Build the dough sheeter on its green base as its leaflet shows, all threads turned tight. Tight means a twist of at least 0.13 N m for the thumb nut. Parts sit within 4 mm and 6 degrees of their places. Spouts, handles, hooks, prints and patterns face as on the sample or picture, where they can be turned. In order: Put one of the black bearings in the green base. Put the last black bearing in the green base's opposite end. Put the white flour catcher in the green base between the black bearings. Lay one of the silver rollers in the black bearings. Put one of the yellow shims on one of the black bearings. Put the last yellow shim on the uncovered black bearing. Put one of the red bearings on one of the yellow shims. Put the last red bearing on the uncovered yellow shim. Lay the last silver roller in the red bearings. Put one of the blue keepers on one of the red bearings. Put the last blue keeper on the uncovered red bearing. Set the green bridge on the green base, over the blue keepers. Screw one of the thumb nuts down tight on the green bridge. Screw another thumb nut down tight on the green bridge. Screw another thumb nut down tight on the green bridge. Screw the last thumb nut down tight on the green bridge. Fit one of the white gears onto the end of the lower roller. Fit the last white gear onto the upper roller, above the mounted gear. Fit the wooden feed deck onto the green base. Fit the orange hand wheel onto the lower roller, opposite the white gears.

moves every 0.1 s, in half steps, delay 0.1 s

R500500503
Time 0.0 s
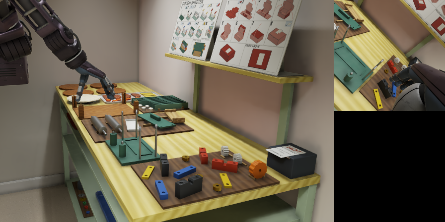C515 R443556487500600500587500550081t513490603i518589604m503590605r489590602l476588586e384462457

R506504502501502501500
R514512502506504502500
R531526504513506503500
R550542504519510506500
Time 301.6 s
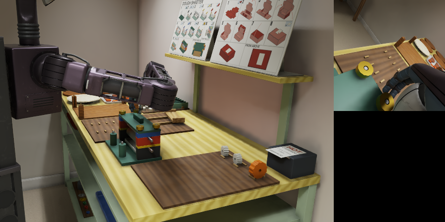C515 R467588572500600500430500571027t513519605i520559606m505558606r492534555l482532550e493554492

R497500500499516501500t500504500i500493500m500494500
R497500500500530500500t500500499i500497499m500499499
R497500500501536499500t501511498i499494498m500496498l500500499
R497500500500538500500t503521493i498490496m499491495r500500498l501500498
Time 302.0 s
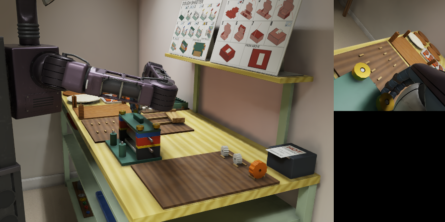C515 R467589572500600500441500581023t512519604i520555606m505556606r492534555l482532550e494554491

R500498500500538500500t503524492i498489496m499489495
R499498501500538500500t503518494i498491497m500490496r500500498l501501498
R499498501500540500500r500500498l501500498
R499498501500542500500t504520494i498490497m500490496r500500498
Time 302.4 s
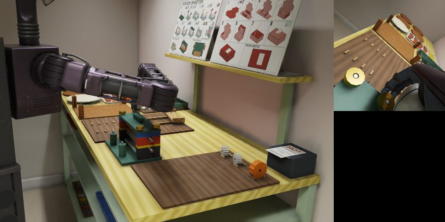C515 R467589572500600500465500594020t511522604i520554605m505555605r492534553l483533548e494554488

R499498501500540500500i498489497m499489496r500500498l500500498e501494496
R499498501500538500500t506523492i498488496m499488495r500500498l500500498
R499498501500534500500t507525491i497488496m499487495r500500498
R499498501500530500500t508525491r500500498l500500498
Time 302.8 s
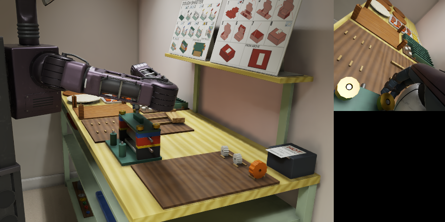C515 R467589572499600500493500600019t510522604i521553605m505555605r492534550l482533545e494553487

R499498501499526499500r500500498
R499498501499524499500r500501498l500501499
R500498500500522500500e500496506
R501498501500520500500t510526490l500501499
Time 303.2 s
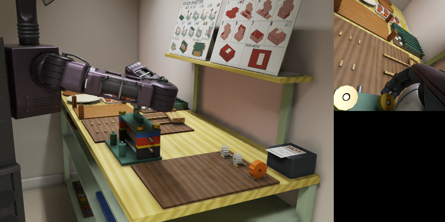C515 R467589572499600500511500599019t509522604i520553605m504554605r492534548l482533544e494554488

R501498501499516499500e503486505
R500498500500514500500
Rt512525490i497488495r499501499l500501500
hold
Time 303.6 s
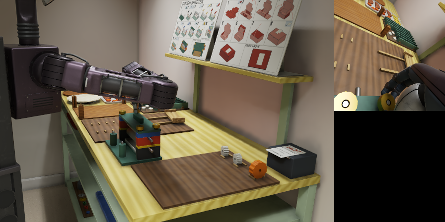C515 R467589572499600500521500598018t508523604i520553605m504555605r492535548l482534543e494552489

R501498501499502499500
Rt514525490m500487494
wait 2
R499500501500500500500
hold
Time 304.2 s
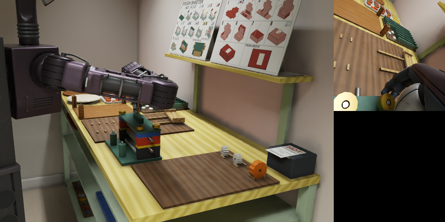C515 R467589572499600500522500598019t509523604i520553605m504555605r491536547l482535543e494552489

Rt514526490
hold
R499500501500500500500
hold
hold
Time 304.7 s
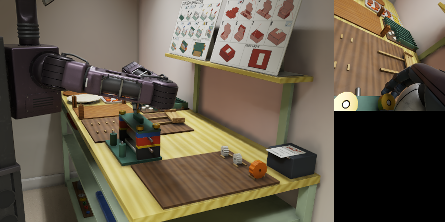C515 R467589572499600500521500598019t510522604i520553605m504555605r491536547l482535543e494552489

hold
Rt510519494i498491497m500491496
Rt503506499i499497499m500497499
Rt500499500i500501500m500501500
Rt500497500i500504500m500503500
Rt501495500i500506500m500505500
R497500500t503492500i500511500m500509500r500498502l500499503
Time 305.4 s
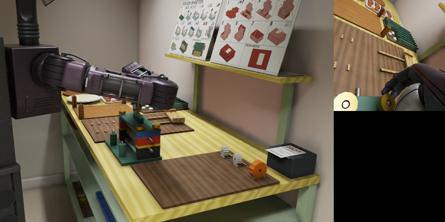C515 R467589572499600500521500598023t509520604i520555605m504556605r491536547l482535543e494552489

Rt503494500i500508500m501506500r500498505
Rt502498500r500499504l501498505
R497496500
R500480500499502499500r500500502l500500502e504478501
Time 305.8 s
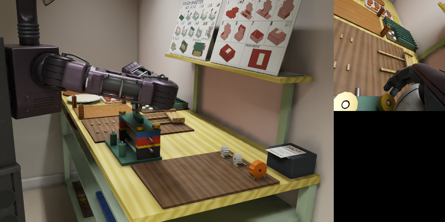C515 R467589572499600500521500598038t512513604i520564605m505564605r491534551l482534546e494552489

R505464497l500500502e507466495
R523458486500500494500r500500502
R545464470504496490500
R567488455505492486500r500500502
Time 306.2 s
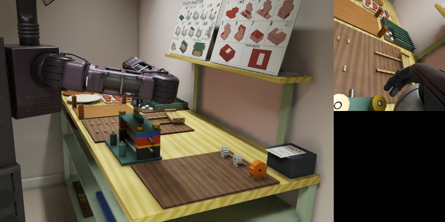C515 R469583571501600500522500598037t512514604i520564605m505564605r491534553l482533549e495547488

R582512444505490483500
R587524441506492481500
R587526444506492481500
R587526444504490480500
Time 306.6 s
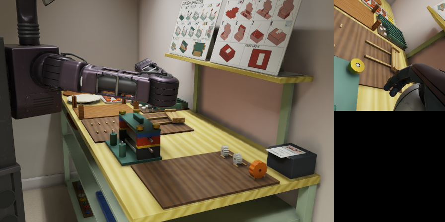C515 R486583560512599504516494599037t512514604i520564605m505564605r491534555l482533550e494546470

R584524444504490480500
R584524444504492480500
R578522448505492483500
R557516462503494487500
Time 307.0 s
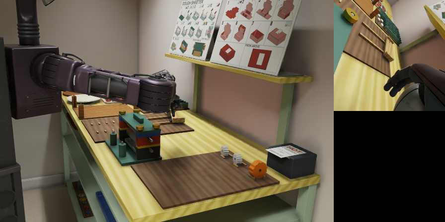C515 R505589548526596509507488599037t512514604i520564605m505564605r491534555l482533550e489546455

R537510476
R515504489500500497500
R504500498500500497500
hold
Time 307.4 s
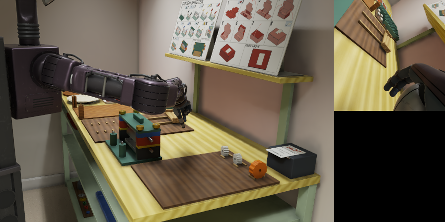C515 R515591542531594512504486599037t512514604i520564605m505564605r491534555l482533550e487545450

R496500502
hold
R500500500t500494500i500506500m500507500
R511498494501498499500
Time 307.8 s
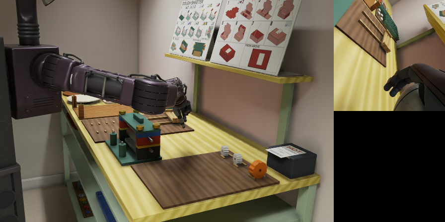C515 R515591542532594512504486599037t512514604i520564605m505564605r491534555l482533550e487546450

R525498484502496494500
R546500469504496490500
R565500456503494487500
R578500448505492483500
